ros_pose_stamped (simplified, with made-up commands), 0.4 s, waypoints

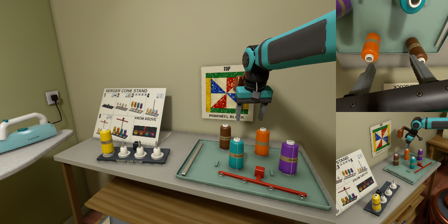R 619 29 168, 30 -1 -95, 8 100 1, 70. Camera -54 282 379, 96 8 -25, 7 -100 -6
pose: {position: {x: 0.6191, y: 0.0287, z: 0.1679}, orientation: {x: 0.040, y: 0.987, z: -0.001, w: 0.153}}
gripper: {position: 0.0699}

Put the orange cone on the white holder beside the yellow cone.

pose: {position: {x: 0.6207, y: -0.0306, z: 0.1404}, orientation: {x: 0.047, y: 0.987, z: -0.007, w: 0.152}}
